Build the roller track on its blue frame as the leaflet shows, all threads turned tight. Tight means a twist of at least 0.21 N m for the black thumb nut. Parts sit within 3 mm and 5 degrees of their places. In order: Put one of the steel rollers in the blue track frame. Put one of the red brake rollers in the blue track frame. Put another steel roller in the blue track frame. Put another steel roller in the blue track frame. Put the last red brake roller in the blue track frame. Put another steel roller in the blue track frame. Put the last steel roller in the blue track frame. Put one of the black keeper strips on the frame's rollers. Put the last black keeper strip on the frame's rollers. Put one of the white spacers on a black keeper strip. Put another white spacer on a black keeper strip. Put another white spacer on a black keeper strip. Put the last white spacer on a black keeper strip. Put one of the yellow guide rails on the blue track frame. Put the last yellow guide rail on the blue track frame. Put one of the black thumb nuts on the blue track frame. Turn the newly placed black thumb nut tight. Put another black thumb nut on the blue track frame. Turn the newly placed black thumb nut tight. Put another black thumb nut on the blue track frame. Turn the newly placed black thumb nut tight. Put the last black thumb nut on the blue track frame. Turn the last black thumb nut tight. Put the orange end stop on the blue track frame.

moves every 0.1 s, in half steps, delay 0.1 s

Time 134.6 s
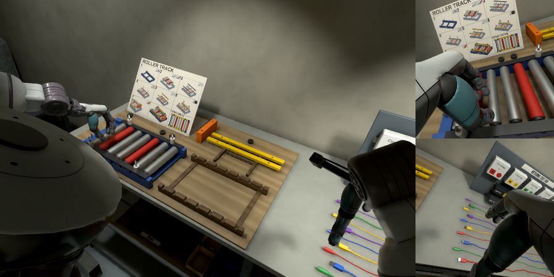C536 R584615344500600500571500570119t521486652i530630654m506630655e593618228 L409659469525597498468506406028t521466653i530418655m506418654e299574379

L616512481503504505500e535568591
L614512482502504503500
L615512483502506503500
L615514486503506505500
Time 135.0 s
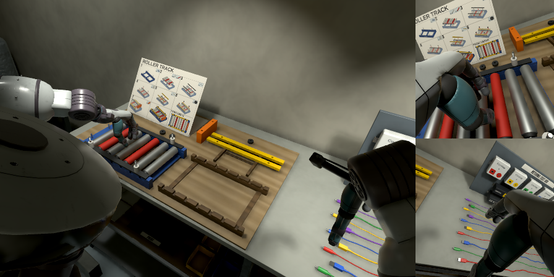C536 R584615343500600500571500570119t521486652i530630654m506630655e593618228 L433661465521598499464507407028t521466653i530418655m506418654e306586397

L617514490503506505500
L617512494503506505500
L617512499503504505500
L618512503503504505500
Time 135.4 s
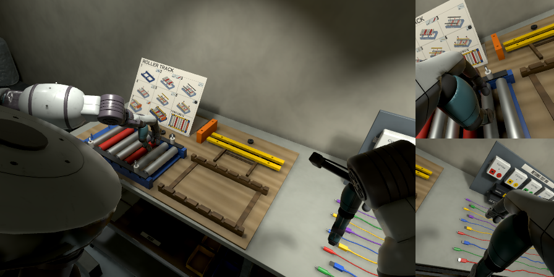C536 R584615344500600500571500570119t521486652i530630654m506630655e593618228 L456664463518598500460507408028t521466653i530418655m506418654e321603417

L616512508503506505500
L616512513505506504500e615572565
L614512517505506504500e618562556
L614512521505504504500e621560548
